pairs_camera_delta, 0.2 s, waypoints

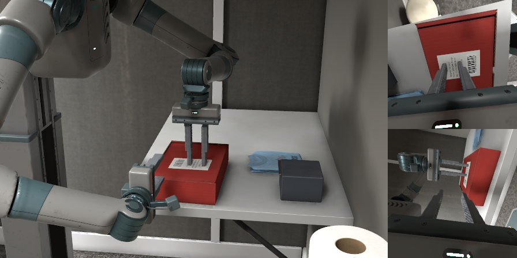R -89 100 1254, 19 -33 93, 0 94 33, 50. L 9 91 1425, 1 94 33, -98 -5 18, 30. Base. Camera 634, 0 -94 -33

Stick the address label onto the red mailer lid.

R: position x=+0 y=+0 z=+0 rotation rx=+0.1 ry=+0.0 rz=+0.0 | L: position x=-10 y=-3 z=+1 rotation rx=+0.1 ry=+0.1 rz=-0.4 grip=-1 | base forward=+0 left=+0 turn_left=+0.0
